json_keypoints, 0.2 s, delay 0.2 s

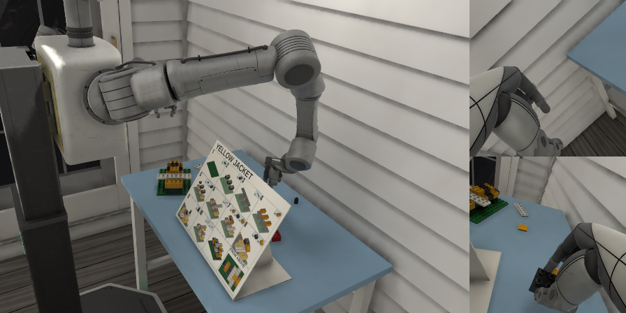R 550 -195 870, -18 17 -97, 43 90 7, 13, tips 15 30 134, 16 71 135, 7 47 73, -11 44 65. L 470 468 903, 0 0 -100, -98 17 0, 27, tips 14 -21 134, 16 -80 135, 7 -47 80, -11 -43 71. Base. Camera -170 -1097 1572, 49 74 -46, 85 -52 6
{"right": {"points": [571.9, -214.5, 986.1, 542.9, -209.4, 868.6, 556.8, -180.0, 871.0], "thumb": [15.2, 30.0, 133.9], "index": [16.0, 70.9, 135.2], "middle": [7.3, 46.8, 73.4], "ring": [-10.7, 43.6, 65.3]}, "left": {"points": [470.2, 468.4, 1023.2, 446.9, 472.2, 903.3, 492.6, 464.1, 903.1], "thumb": [13.7, -21.0, 134.3], "index": [15.9, -80.5, 135.2], "middle": [7.0, -46.9, 80.0], "ring": [-10.8, -43.5, 71.1]}, "base": [0.0, 0.0, 0.000]}

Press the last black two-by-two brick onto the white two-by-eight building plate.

{"right": {"points": [571.1, -128.3, 1024.0, 546.4, -114.0, 907.0, 559.7, -99.0, 907.8], "thumb": [19.1, 66.5, 118.9], "index": [23.0, 34.9, 118.2], "middle": [7.4, 46.8, 68.5], "ring": [-10.7, 44.8, 61.3]}, "left": {"points": [470.2, 469.3, 1022.7, 446.9, 473.1, 902.8, 492.6, 465.0, 902.6], "thumb": [13.2, -20.5, 134.3], "index": [15.8, -80.3, 135.1], "middle": [7.0, -47.0, 80.2], "ring": [-11.0, -43.5, 71.0]}, "base": [-0.2, 0.2, 0.000]}
